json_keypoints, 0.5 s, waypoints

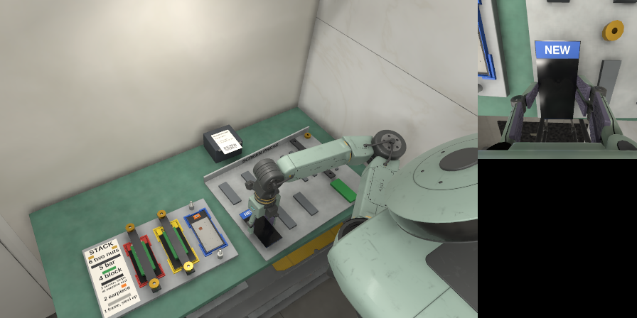R 526 55 48, 0 0 -100, 4 -100 0, 66. Base. Camera 62 479 1021, 56 -39 -73, -53 -84 4
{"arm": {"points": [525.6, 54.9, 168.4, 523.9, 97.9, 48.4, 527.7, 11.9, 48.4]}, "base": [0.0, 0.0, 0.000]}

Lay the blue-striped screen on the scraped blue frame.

{"arm": {"points": [565.2, 126.6, 213.2, 564.5, 168.7, 93.3, 564.7, 85.1, 93.1]}, "base": [0.0, -0.1, 0.000]}
